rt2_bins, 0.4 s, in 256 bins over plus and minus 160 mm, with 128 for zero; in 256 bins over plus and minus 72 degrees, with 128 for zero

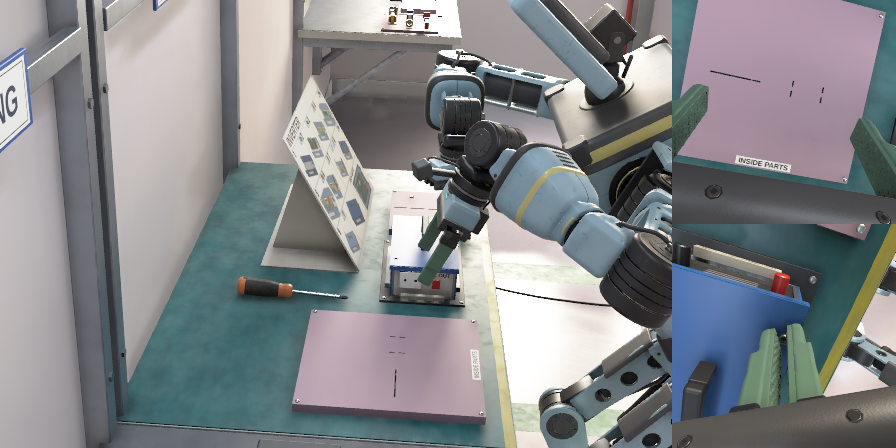R 379 -82 70, 1 -1 -100, -87 -49 0, 7. L 436 346 186, 43 0 -90, 0 -100 0, 110. Base. Camera 482 1750 877, 6 -91 -41, -100 -8 3

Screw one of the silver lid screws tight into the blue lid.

0 129 128 128 128 128 128 203 128 128 128 128 128 128 1 128 128 128
